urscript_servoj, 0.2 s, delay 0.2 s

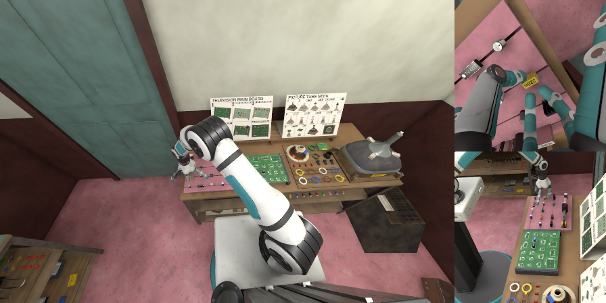R joints -41 56 88 0 36 41, 507 383 48, 0 0 -100, 100 0 0, 27, tips 0 -22 146, 113 -37 129, 12 17 146, -12 18 147, -113 -37 129. Torso joints 671. Base. Camera 17 184 909, 61 -5 -79, -8 -100 0
servoj([-0.7078, 0.9771, 1.5280, -0.0020, 0.6315, 0.7115])
rq_move(211)
set_thumb([0.000, -0.022, 0.146])
set_index([0.113, -0.037, 0.129])
set_middle([0.012, 0.017, 0.146])
set_ring([-0.012, 0.018, 0.147])
set_little([-0.113, -0.037, 0.129])
set_torso([0.671])
set_base([0.000, 0.000, 0.0000])

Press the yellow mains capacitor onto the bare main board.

servoj([-0.7094, 1.0050, 1.5163, -0.0019, 0.6155, 0.7130])
rq_move(234)
set_thumb([0.000, -0.015, 0.147])
set_middle([0.008, 0.011, 0.147])
set_ring([-0.008, 0.010, 0.147])
